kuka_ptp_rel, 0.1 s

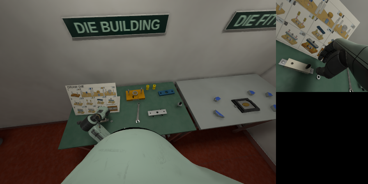R joints -47 -1 120 -34 -94 48, 457 246 93, 7 -2 -100, 98 -20 7, 27, tips 19 33 149, 30 79 150, 8 79 150, -14 48 79. Torso joints 723. Base. Head -6 52. Camera 105 -7 846, 61 -6 -79, -10 -99 0

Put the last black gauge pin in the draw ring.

PTP_REL {A1 -0.74, A2 0.24, A3 -1.22, A4 0.01, A5 0.70, A6 0.71}
GRIP(27.1)
